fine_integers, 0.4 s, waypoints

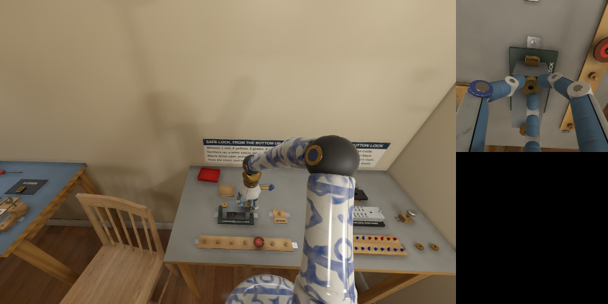R 517 81 90, 0 0 -100, -91 42 0, 19, tips 0 -18 146, 15 8 146, -14 9 146. Base. Camera 25 154 807, 77 3 -64, 4 -100 0
51654,8070,9008,16921,-26453,27,1866,0,-1822,14625,1471,802,14633,-1412,950,14587,0,0,0

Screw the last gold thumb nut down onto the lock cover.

51675,8048,8976,2837,-31180,-59,324,0,56,13629,-852,-592,13128,588,-550,13187,6,-5,-5
